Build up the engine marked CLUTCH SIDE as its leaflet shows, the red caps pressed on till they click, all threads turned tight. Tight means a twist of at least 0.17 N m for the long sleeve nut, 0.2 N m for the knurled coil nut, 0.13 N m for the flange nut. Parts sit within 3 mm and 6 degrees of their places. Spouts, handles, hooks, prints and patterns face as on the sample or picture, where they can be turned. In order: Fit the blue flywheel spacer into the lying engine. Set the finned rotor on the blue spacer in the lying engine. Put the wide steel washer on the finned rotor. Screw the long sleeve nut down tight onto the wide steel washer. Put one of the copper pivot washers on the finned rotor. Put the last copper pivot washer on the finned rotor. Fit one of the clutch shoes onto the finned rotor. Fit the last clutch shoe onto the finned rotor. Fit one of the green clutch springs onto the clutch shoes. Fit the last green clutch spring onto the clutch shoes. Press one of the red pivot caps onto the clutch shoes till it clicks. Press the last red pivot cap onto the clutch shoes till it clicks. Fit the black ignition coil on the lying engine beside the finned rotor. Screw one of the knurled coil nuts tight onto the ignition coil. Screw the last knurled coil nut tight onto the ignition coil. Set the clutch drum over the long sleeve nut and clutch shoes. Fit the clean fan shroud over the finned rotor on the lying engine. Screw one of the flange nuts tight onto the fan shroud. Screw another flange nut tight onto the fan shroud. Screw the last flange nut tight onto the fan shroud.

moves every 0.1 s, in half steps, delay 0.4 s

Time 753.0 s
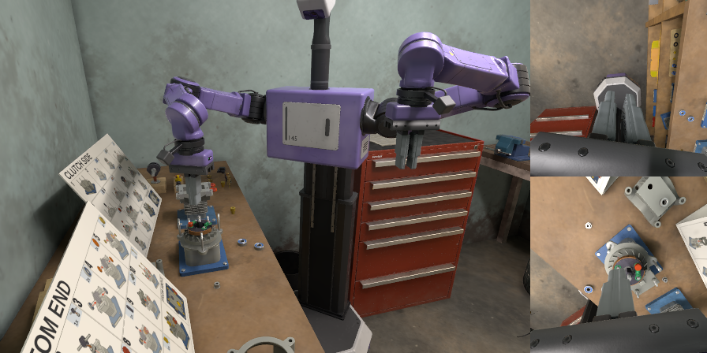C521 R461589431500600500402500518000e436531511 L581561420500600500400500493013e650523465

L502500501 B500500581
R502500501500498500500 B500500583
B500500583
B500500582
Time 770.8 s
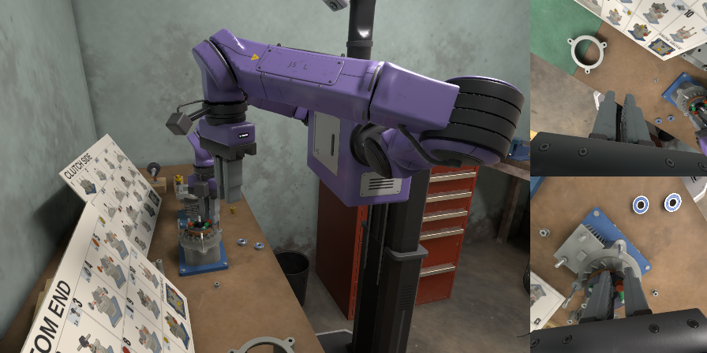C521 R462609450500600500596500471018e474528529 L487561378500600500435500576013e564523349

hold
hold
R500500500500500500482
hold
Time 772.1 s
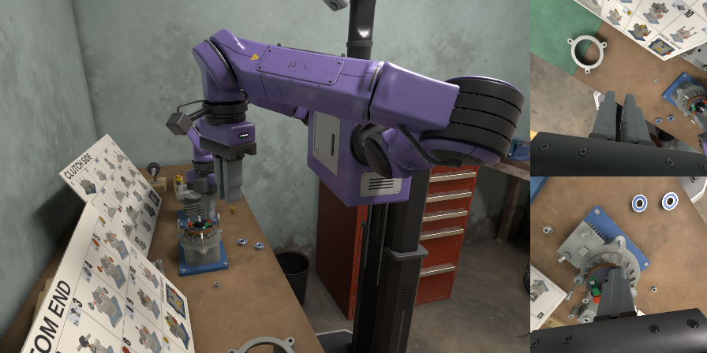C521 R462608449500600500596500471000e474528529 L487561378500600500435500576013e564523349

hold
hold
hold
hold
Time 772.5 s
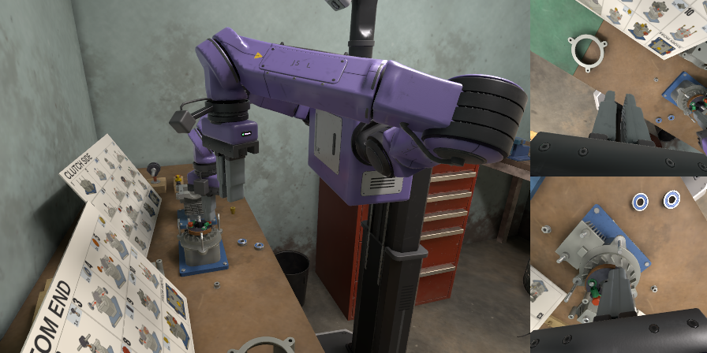C521 R462608449498600498596501471000e474529529 L488561378499600500435500576013e564523348

hold
R500546502
R500550502
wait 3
R500528502
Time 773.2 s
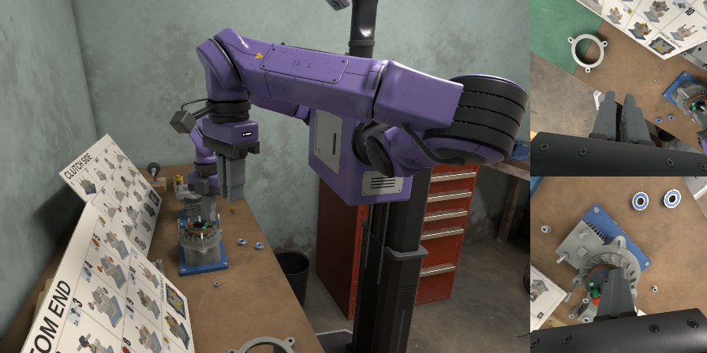C521 R462608449498600498596502471000e474529529 L488561378499600500435500576013e564523348

R500502502
R498466508e506480509
R497432522503498496500e509468524
R494432560500496498500e508468561
R493464601500494500539e507480593
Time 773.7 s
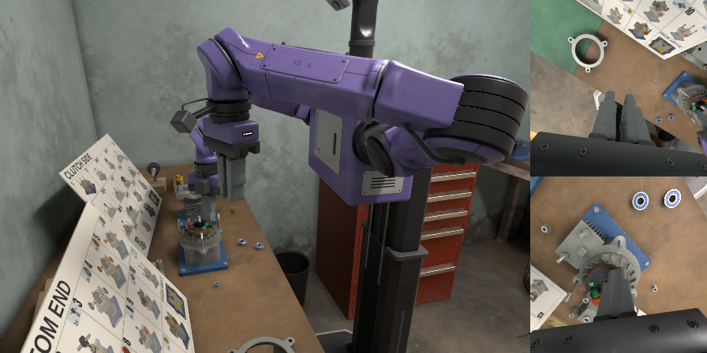C521 R462608449498600498596501471000e474528529 L488561378499600500435500576013e564523348

R488496626500494500500e506500616
R485510632502492500500e513508621
R483512631502492498500e522512621
R485512632502492498500e530516619
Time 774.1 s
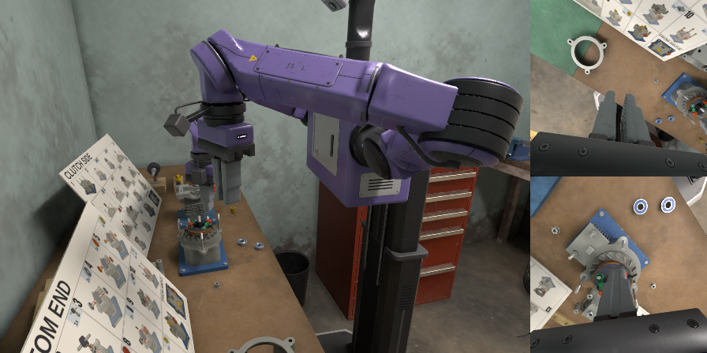C521 R461599455500600500596500473000e475524538 L487561377500600500435500576013e564523349

R487510632502494500500e539522618
R486510634502494500500e547526616
R484510634502492500500e555530610
R484510634500492498500e562532603
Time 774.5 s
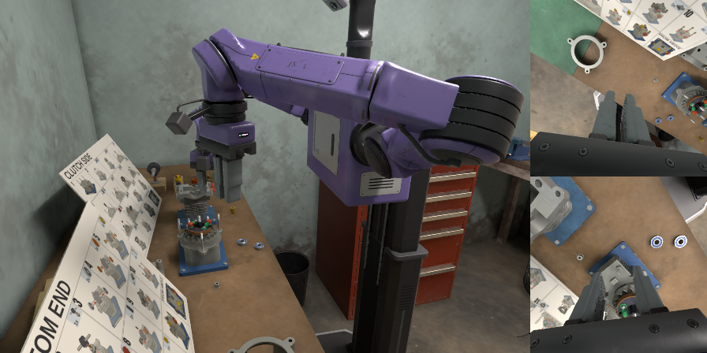C521 R458600478500600499597500477039e478525560 L486561378500600500435500576013e564523349

R484510634500492498500e569538598
R487510632502494498500e573544591
R487510632502494500500
R484512634502492500500
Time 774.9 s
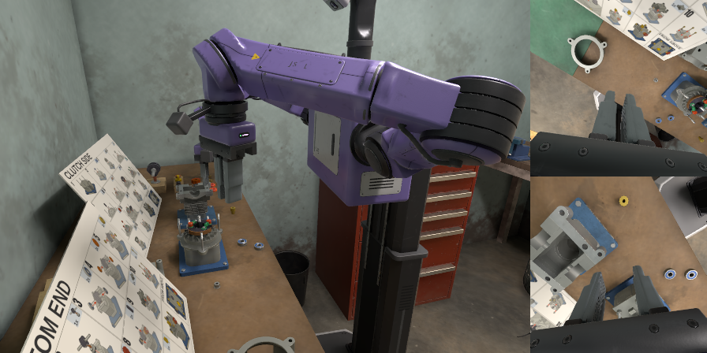C521 R455601501499600500598501481039e488531580 L487561378500600500435500576013e564523349

R484514634502492500500
R484516634502492500500
R484518634502494500500
R484518634502494500500
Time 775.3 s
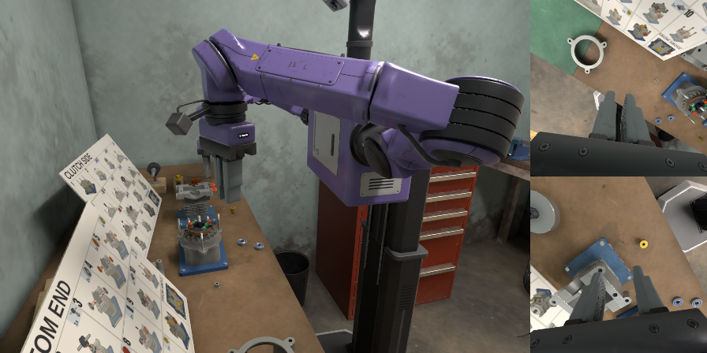C521 R453602521500600499599500485039e498536592 L487561378500600500435500576013e564523349

R487518632502492500500
R484518634502492500500
R484516634502492500500
R484516634502494498500
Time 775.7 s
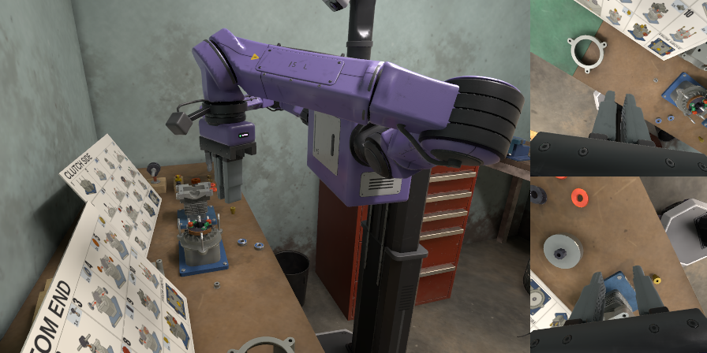C521 R450605547500600499599500490039e515547604 L487561378500600500435500576013e564523349

R484516634502494500500
R484518634502492500500
R484518634502492500500
R485516632502492500500
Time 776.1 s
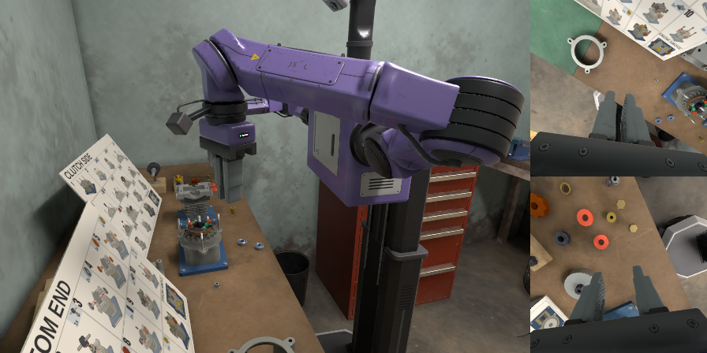C521 R448608570500600499600500495039e524553607 L487561378500600500435500576013e564523349

R484516634502494500500
R484516634502494500500
R484516634502492500500
R485518632502492500500
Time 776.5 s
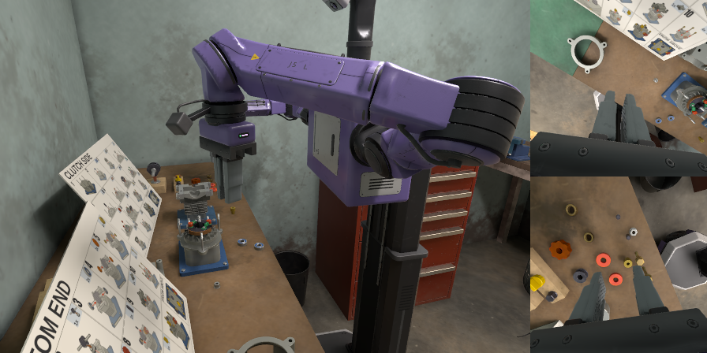C521 R445611593500600499600500499039e528555608 L487561378500600500435500576013e564523349

R486532624502494500500
R488548608502494500500
R492562576
R493562543
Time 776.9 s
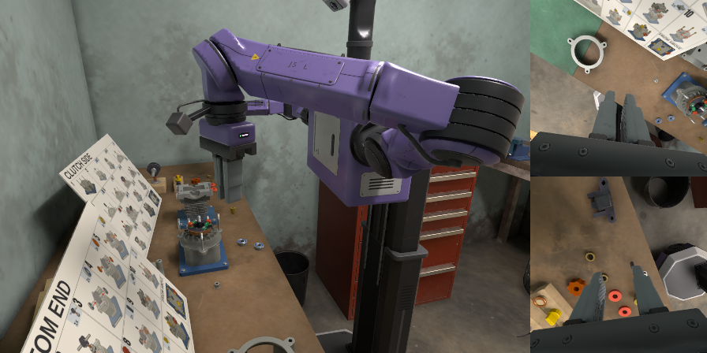C521 R442614616500600499600500503039e524553607 L487561378500600500435500576013e564523349

R496544518
hold
hold
hold
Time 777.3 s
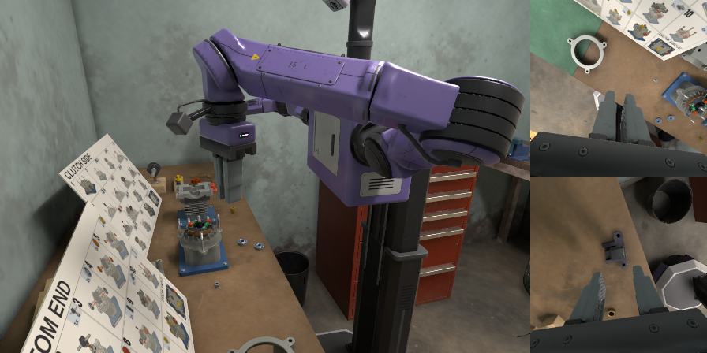C521 R440622633501600499600499507039e516550604 L487561378500600500435500576013e564523349

R502520500
R504538503
R505548503
R502540500
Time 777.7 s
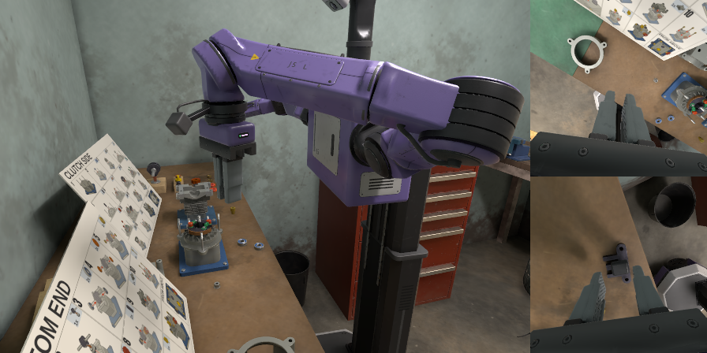C521 R440627634500600500600500507039e515550604 L487561378500600500435500576013e564523349

R502526500
hold
hold
hold
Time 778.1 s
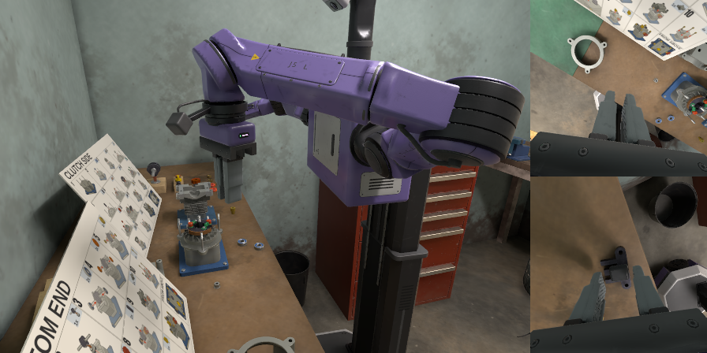C521 R441633635500600500600500507039e513550603 L487561378500600500435500576013e564523349

R500500500500500500461
hold
hold
hold
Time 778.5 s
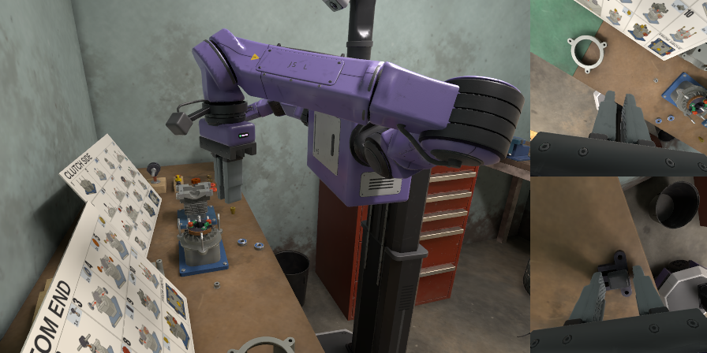C521 R441635635500600500600500507039e513551603 L487561378500600500435500576013e564523349

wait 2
R500476500
R500450500
R501414496
R501394484500496500500
R504398452500486500500
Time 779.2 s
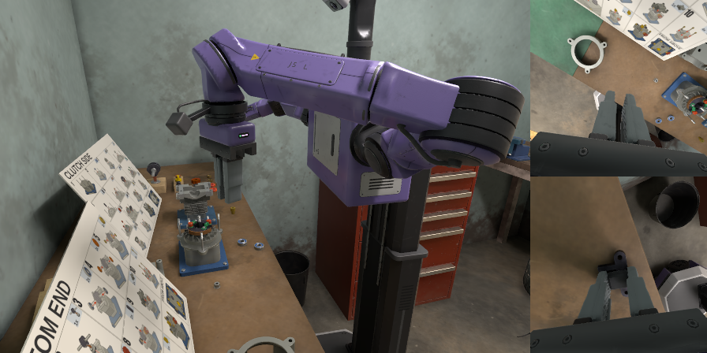C521 R441635635500600500600500507025e513550603 L487561378500600500435500576013e564523349

R505418417500476500500
R507446387500466500500
R507466371500462500500
R508478365500460498500e517506506
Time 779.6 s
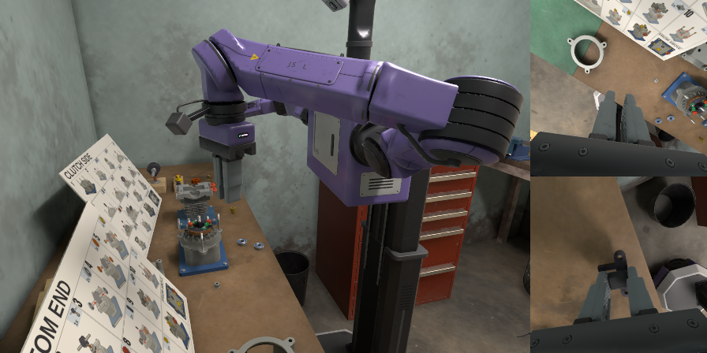C521 R441623634500600500600500507025e518550605 L487561378500600500435500576013e564523349

R508482363498460498500e508496502
R509484361498458498500
R509484361498458500500
R509484361498458500500
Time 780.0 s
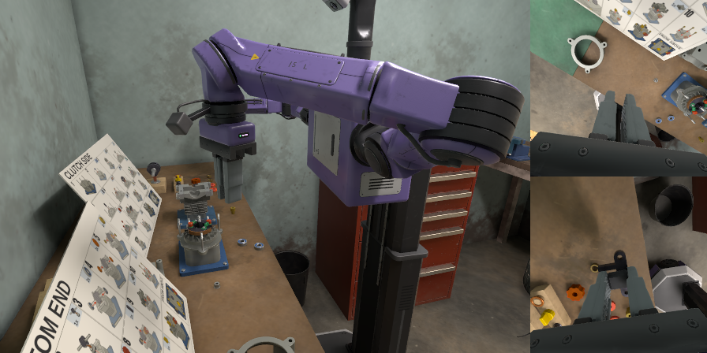C521 R442611614499600501596501528025e526555607 L487561378500600500435500576013e564523349

R509484361498458500500
R509482361498458498500
R509482361498460498500
R511482361498460498500
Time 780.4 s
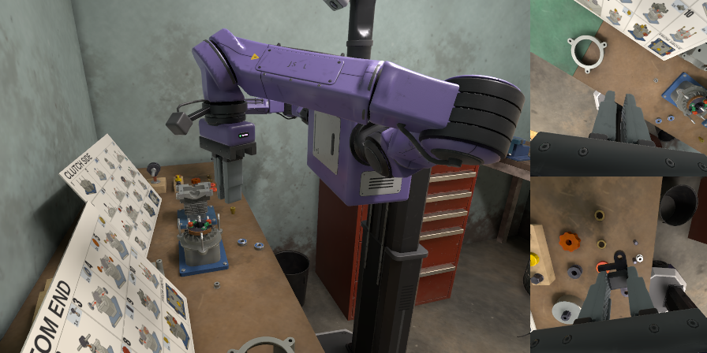C521 R443608590499600501586500550025e525553607 L487561378500600500435500576013e564523348

R511484361498460500500
R511484361498458500500
R509484361498458500500e429462461
R509486361498458500500e424462451
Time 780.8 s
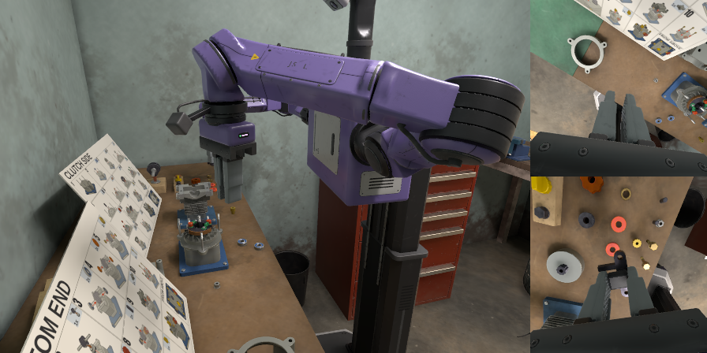C521 R444605566500600501571500570025e517548605 L487561378500600500435500576013e564523348

R509492361498458500500
R509494361498458500500
R511496361498460500500
R511498359498460500500
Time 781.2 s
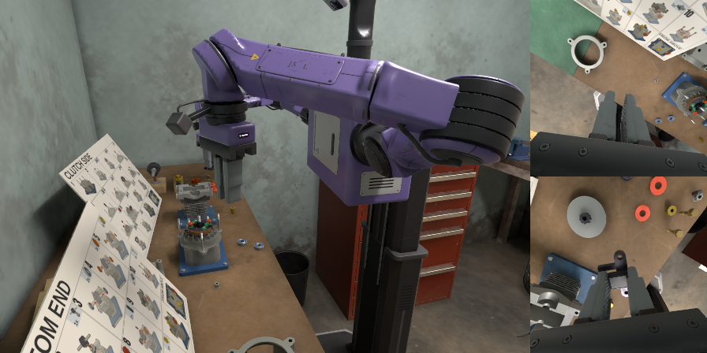C521 R445602546499600501555500584025e509542600 L487561378500600500435500576013e564523348

R511498359498460500500
R509498359498458500500e431482402
R509498359498458500500e436490397
R511500361498458500500e442496394
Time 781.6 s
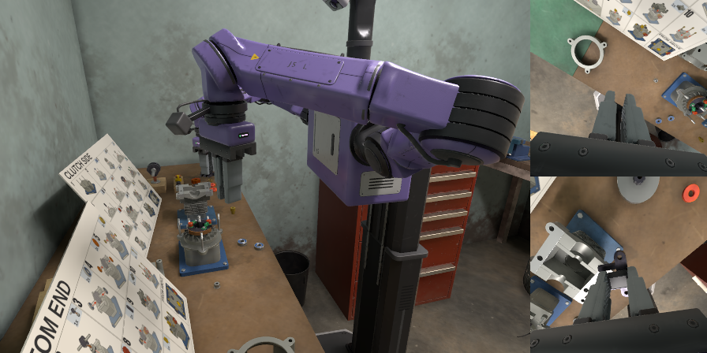C521 R447600519499600501529500596025e492533585 L487561378500600500435500576013e564523349

R511498361498458500500e448498385
R510498363498460500500e457500383
R509498367498462500500e465506384
R507500387498468500500e476508401
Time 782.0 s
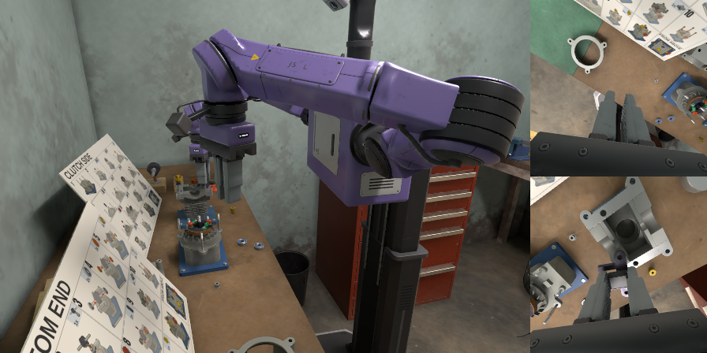C521 R448600494500600501505499600025e480530567 L487561378500600500435500576013e564523349

R506500413498474500500e485508423
R504500450e493508456
R505500477
R503500495
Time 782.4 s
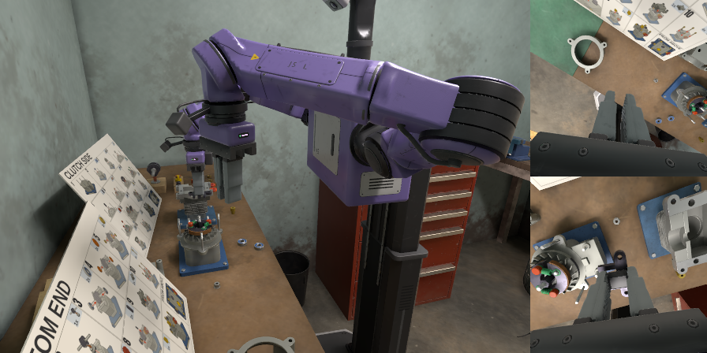C521 R449599474500600501483499599025e475530552 L487561378500600500435500576013e564523349

hold
hold
R500516500
R500532500500498500500
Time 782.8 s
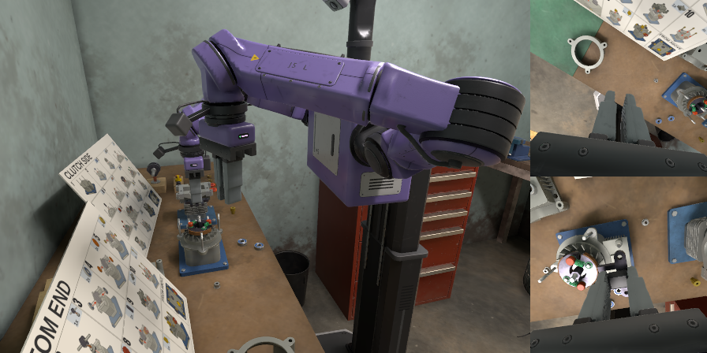C521 R450599462500600500472500596025e473531542 L487561377500600500435500576013e564523349

R500550502
R500554500
R500550502
R500538500
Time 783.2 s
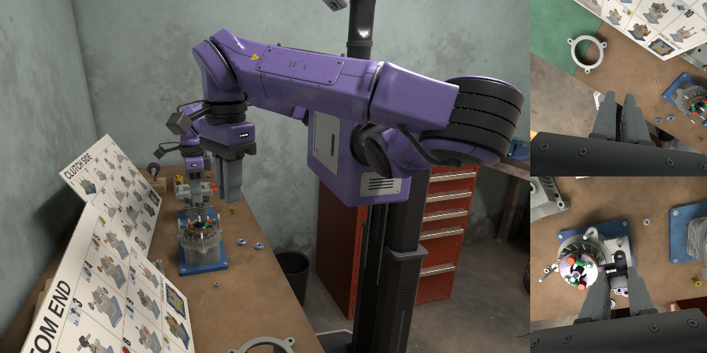C521 R450601462500600500472500596025e473532542 L487561377500600500435500576013e564523349

R500530500
R500528500
R500528500e496520499
R500524500
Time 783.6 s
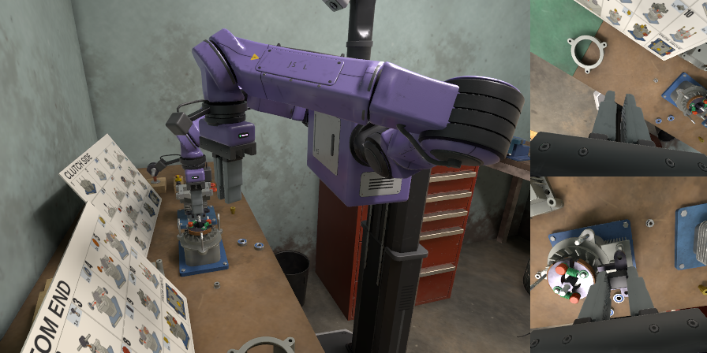C521 R450609462500600500471500596025e472535541 L487561378500600500435500576013e564523349

R500516500
hold
hold
hold
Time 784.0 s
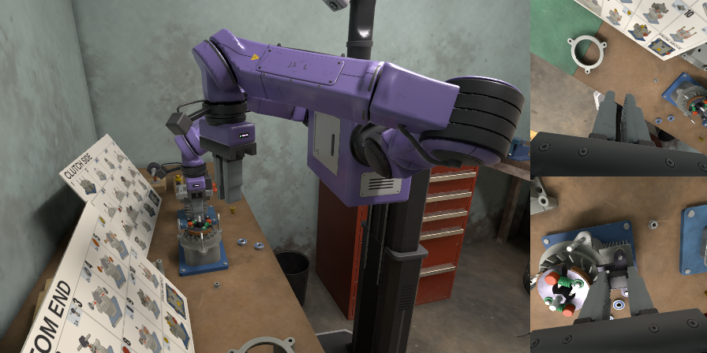C521 R450614462500600500471500596025e471538541 L487561377500600500435500576013e564523349

hold
R500502500500500500510
hold
hold
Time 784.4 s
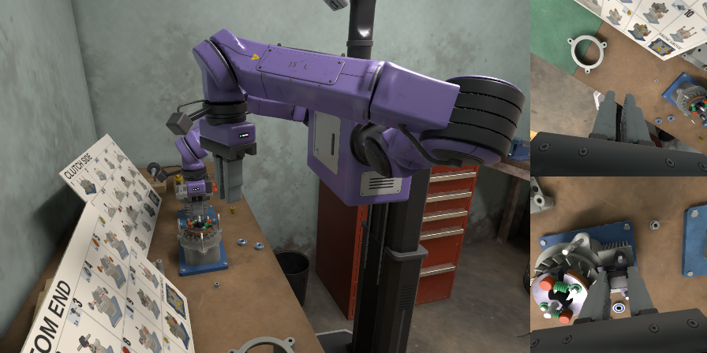C521 R450616462500600500471500596025e471539541 L487561378500600500435500576013e564523348

hold
R502502498
hold
hold
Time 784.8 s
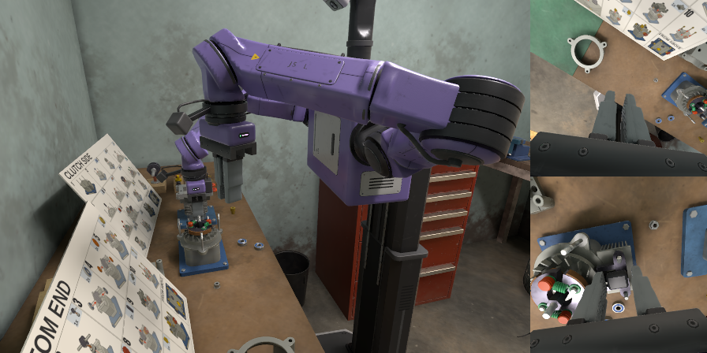C521 R450616463500600500471500596035e471539541 L487561378500600500435500576013e564523348

R502480498
R502454502
R507424518
R514414542500498500500e516456552
R527438575500496500500e520470582
R533470605500494500494e527486606
R540496623500492498500e536500622
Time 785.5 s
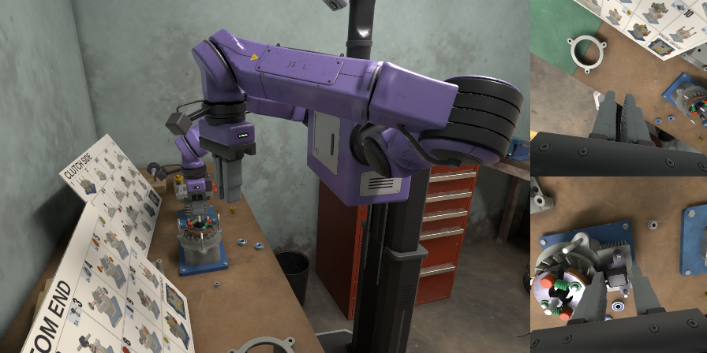C521 R450612463500600500471500596035e472535542 L486561378500600500435500576013e564523349

R540506629500492498500e546508624
R543510627502492498500e554516622
R541518625502492498500
R541536619502492498500
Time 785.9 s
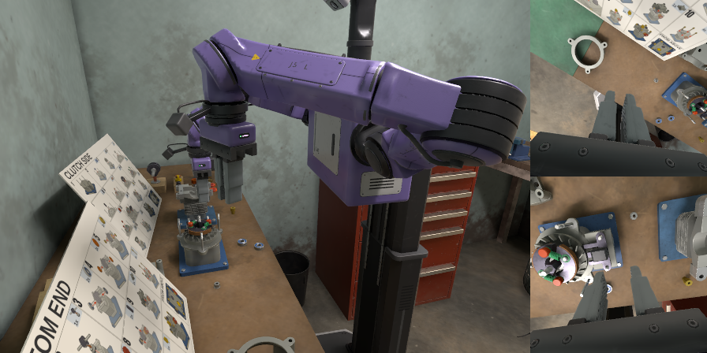C521 R455602476499600499469500595029e476532559 L487561377500600500435500576013e564523348

R538556612500492498500
R532580599502492498500
R528592581
R520590553502496500500
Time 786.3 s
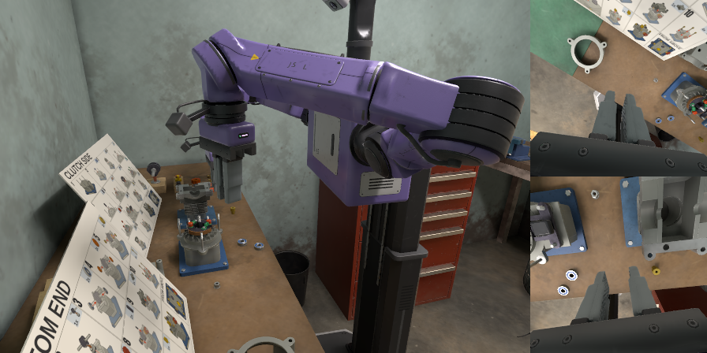C521 R462604498499600499465500594029e487535580 L487561377500600500435500576013e564523349

R511576527500498500500
R504548509
R500524502
hold
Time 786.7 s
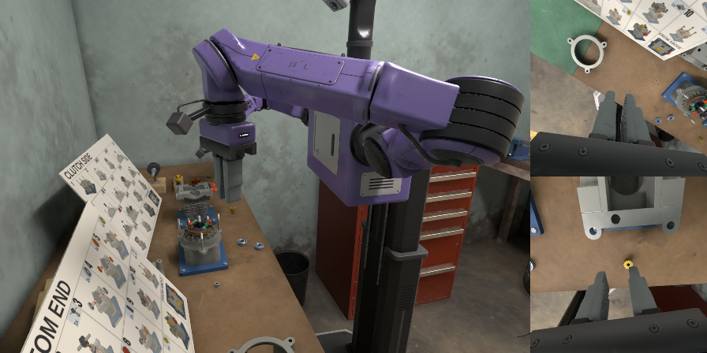C521 R467618515500600500461500592029e496544592 L487561378500600500435500576013e564523349

R500500500
hold
hold
hold
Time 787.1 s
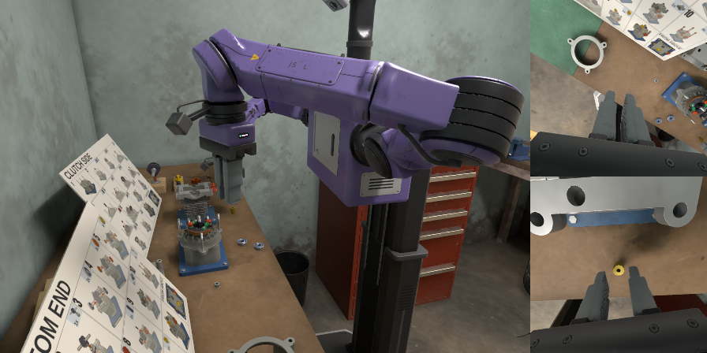C521 R468626517500600500460500592029e496546592 L487561377500600500435500576013e564523349

R500518500e496512497
R502534500e495516497
R502544500e491520492
R500536500
R500522500
hold
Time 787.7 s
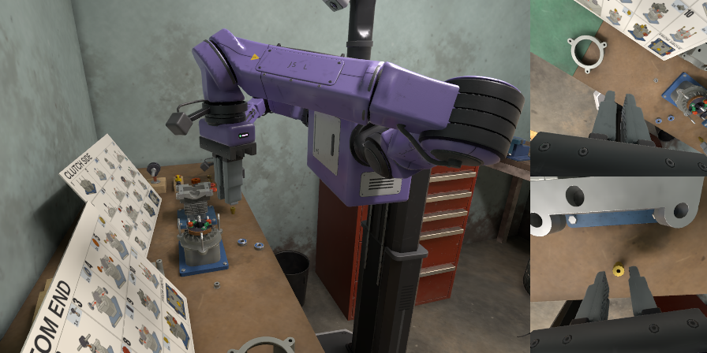C521 R468627517500600500460500592029e496546592 L487561378500600500435500576013e564523349

hold
hold
R500500500500502500471
hold
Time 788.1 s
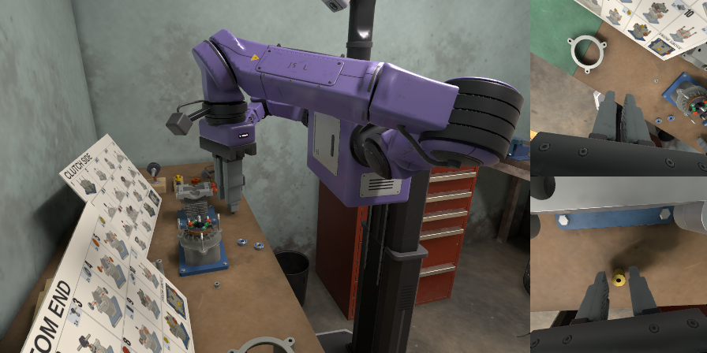C521 R468633517500600500460500592029e495549591 L487561378500600500435500576013e564523349

hold
hold
hold
hold
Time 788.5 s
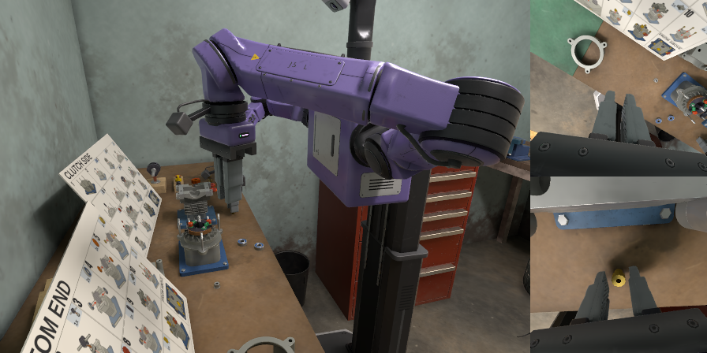C521 R468633517500600500461500592017e495549591 L487561378500600500435500576013e564523349

R500480500
R500458500
R500426500500498500500
R499406496500496500500
R497394477500480500500
R491396455500462498500e475460472
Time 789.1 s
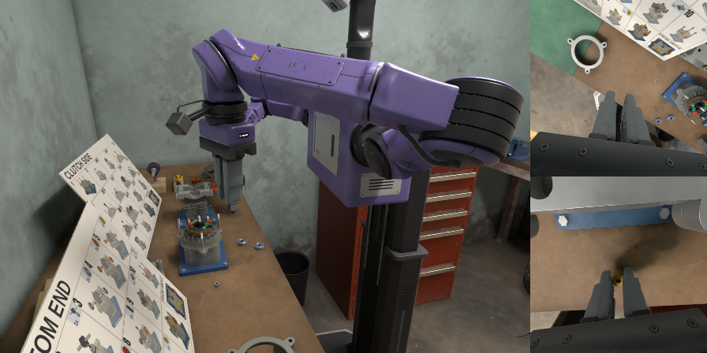C521 R468631517500600500461500592016e495548592 L487561378500600500435500576013e564523349

R485412427502438498500e449462449
R478430408502420500500e435470429
R475450393500410500500
R473462386498406500500
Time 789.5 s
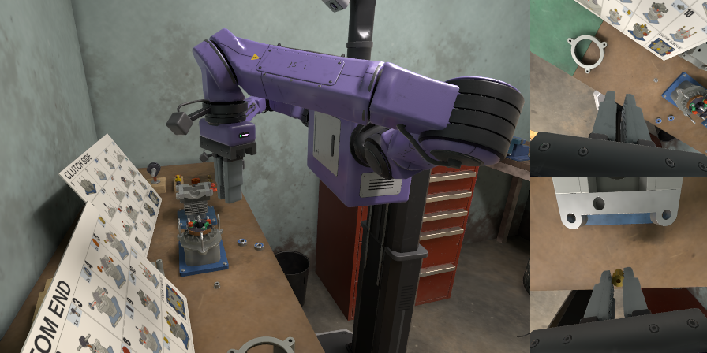C521 R467613514500600500452500588016e496542591 L487561378500600500435500576013e564523349

R473472384498408500500
R474478382498408500500
R474482382498408500500e451510394
R475484386498412500500e460518400
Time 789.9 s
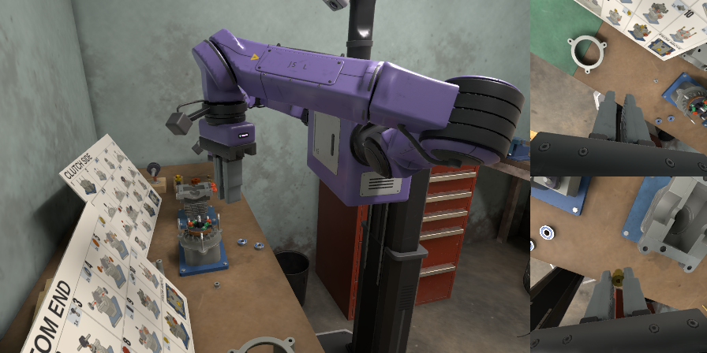C521 R463603496500600501415500552016e484537577 L487561377500600500435500576013e564523349

R477488403498424502500e470520410
R483492425498442502500e480516428
R489496457498464502500e490514461
hold
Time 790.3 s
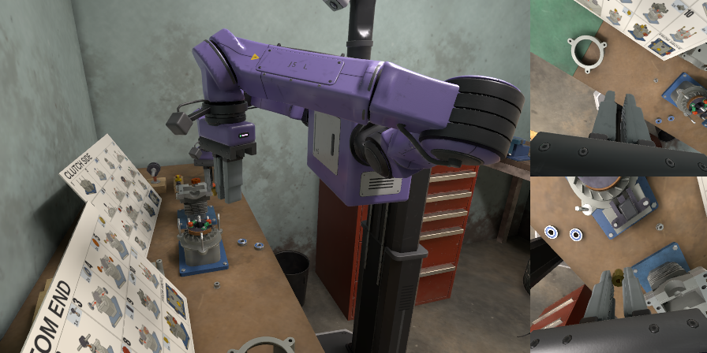C521 R459599478501600501400501505016e476536562 L487561378500600500435500576013e564523349

hold
hold
hold
R500514500
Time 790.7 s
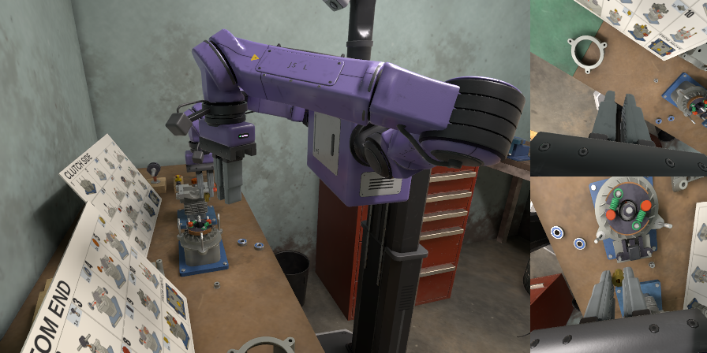C521 R457598466501600500404501472016e472539549 L487561377500600500435500576013e564523349

R500530500
R500548502
R500554502
R500546502
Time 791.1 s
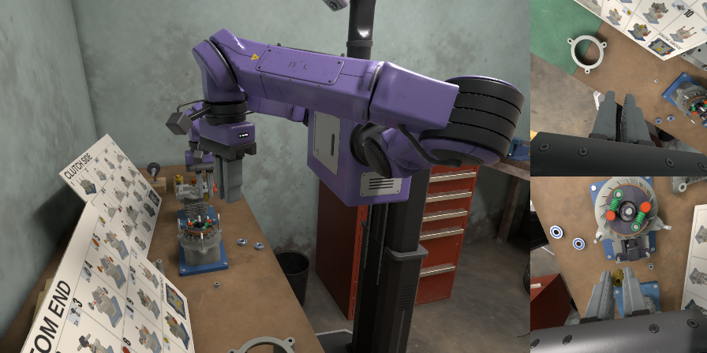C521 R456598466500600500404500472016e472540548 L487561378500600500435500576013e564523349

R500536500
R500524500
R500520500
R500518500
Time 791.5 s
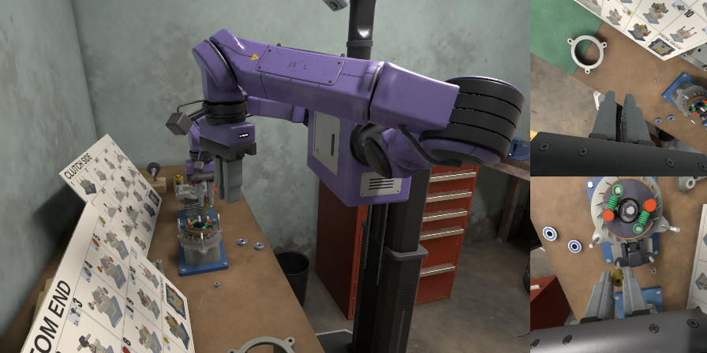C521 R456606466501600500404500472016e471543548 L487561378500600500435500576013e564523349

R500516500
R500510500
R500504500
hold
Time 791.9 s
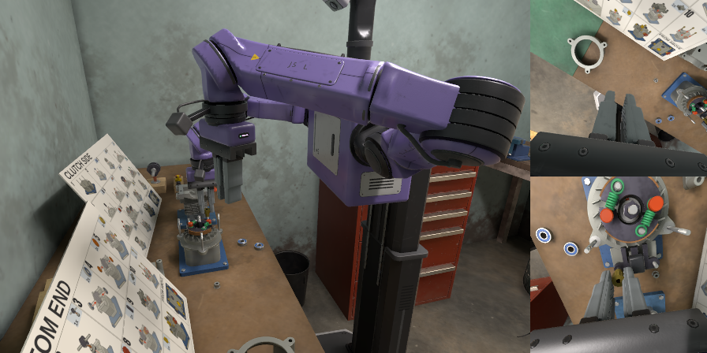C521 R456611466500600500404500472016e471546548 L487561377500600500435500576013e564523349

hold
R500504500500546500500e500496500
R500504500500592500500
R500504500502626500500
R500504500502632500500e502466490
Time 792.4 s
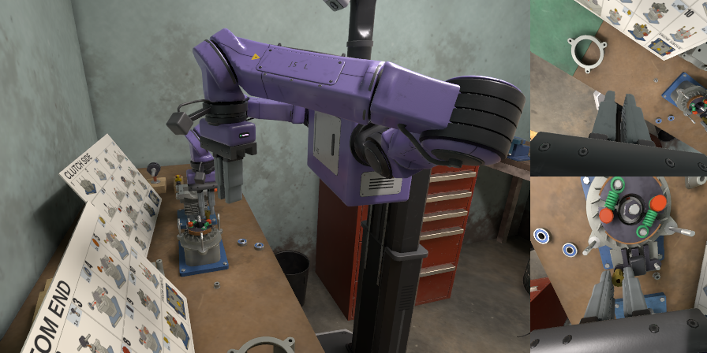C521 R456612466500600500404500472016e471546548 L487561378500600500435500576013e564523349

R500504500502634500500
R500504500500636500500
R500504500500636500500e506460491
R500504500500636500500
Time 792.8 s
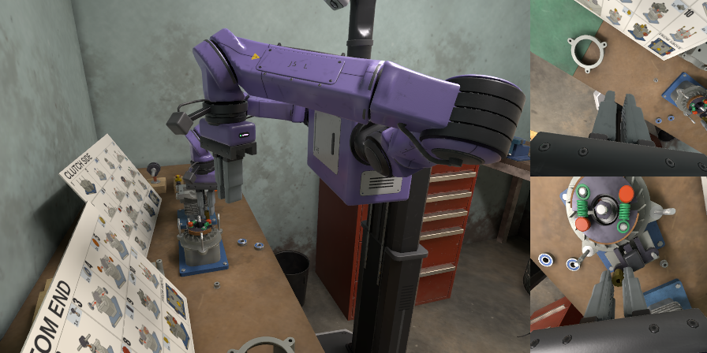C521 R456612466500600500401500514016e471543547 L487561378500600500435500576013e564523348

R500504500500634500500e507462485
R500504500500634500500
R500504500500636500500e510460482
R500504500500636500500
